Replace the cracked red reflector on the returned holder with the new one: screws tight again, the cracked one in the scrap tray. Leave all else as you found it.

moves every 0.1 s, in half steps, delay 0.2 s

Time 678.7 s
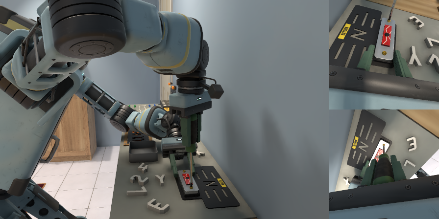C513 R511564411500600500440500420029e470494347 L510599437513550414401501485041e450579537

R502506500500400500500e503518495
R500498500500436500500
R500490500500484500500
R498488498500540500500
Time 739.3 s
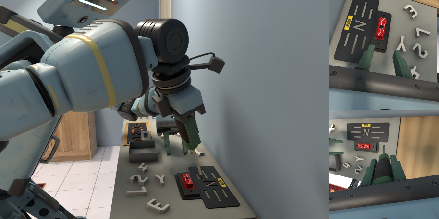C513 R509552384526591534540522411029e434527324 L506586444509571430401500487042e457569543

L516498454500500498497
R500498500 L510498478
hold
hold
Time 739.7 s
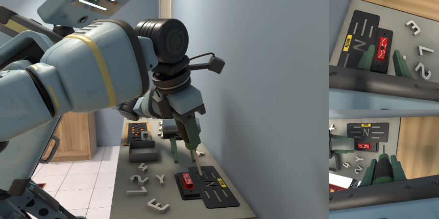C513 R509552384526591534540522411029e434527324 L511585431510571430401500487039e462564529

hold
hold
hold
L502514487500500500497
L502528477
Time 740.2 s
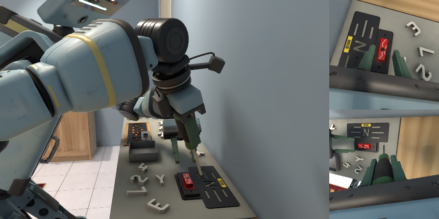C513 R509551384526591534540522411029e434527324 L512585431510571430401501486039e462564528

L501536473500500500496
L502538477
L503534483
L503530491
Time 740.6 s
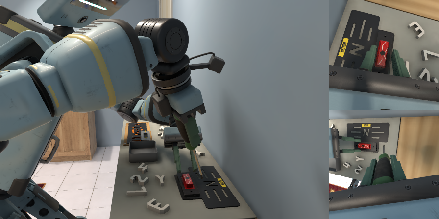C513 R509551384526591534540522411029e434527324 L512592426510571430401500487034e461565524

L499518496
hold
hold
L500498502500500500480
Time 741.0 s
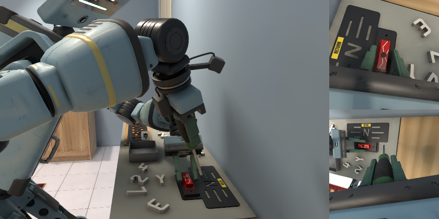C513 R509551384526591534540522411029e434527324 L512597424510571430401500486034e460567522

hold
L502500500
hold
L500500500
hold
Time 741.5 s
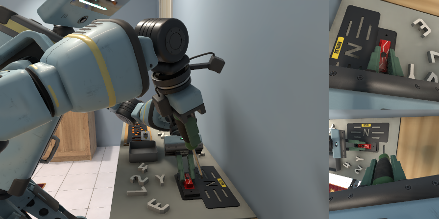C513 R509551384526591534540522411029e434527324 L512597424510571430401500486017e460567522

hold
L500490500
L500476500
L500458500
L496446503
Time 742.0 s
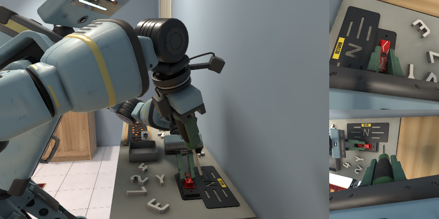C513 R509551384526591534540522411029e434527324 L512595424510571430401500486017e460567522

L487444519
L476450539
L463470564
L449490580e478530581
